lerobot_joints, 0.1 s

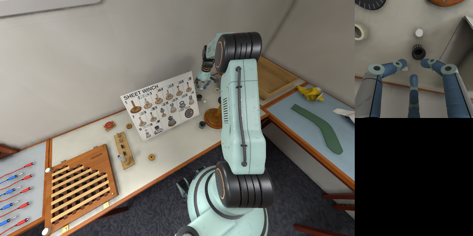R joints 29 44 73 6 57 -109, 522 -292 97, 0 2 -100, 22 98 2, 34, tips 0 -25 146, 21 12 147, -22 13 147. Torso joints 276. Base. Camera 35 176 693, 48 -27 -83, -48 -88 0
{"j1.pos": 29.0, "j2.pos": 43.8, "j3.pos": 72.9, "j4.pos": 5.7, "j5.pos": 57.1, "j6.pos": -109.2, "grip.pos": 24, "thumb_x.pos": 0.0, "thumb_y.pos": -24.9, "thumb_z.pos": 146.4, "index_x.pos": 21.4, "index_y.pos": 11.9, "index_z.pos": 147.0, "middle_x.pos": -21.7, "middle_y.pos": 12.7, "middle_z.pos": 146.8, "t1.pos": 275.6, "forward.pos": 0.0, "left.pos": 0.0, "turn_left.pos": 0.0}

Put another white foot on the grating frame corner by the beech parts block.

{"j1.pos": 27.2, "j2.pos": 53.8, "j3.pos": 57.3, "j4.pos": 3.5, "j5.pos": 61.5, "j6.pos": -108.9, "grip.pos": 24, "thumb_x.pos": 0.0, "thumb_y.pos": -24.9, "thumb_z.pos": 146.4, "index_x.pos": 20.6, "index_y.pos": 12.1, "index_z.pos": 146.9, "middle_x.pos": -21.8, "middle_y.pos": 12.8, "middle_z.pos": 146.8, "t1.pos": 275.6, "forward.pos": 0.0, "left.pos": 0.1, "turn_left.pos": 0.0}
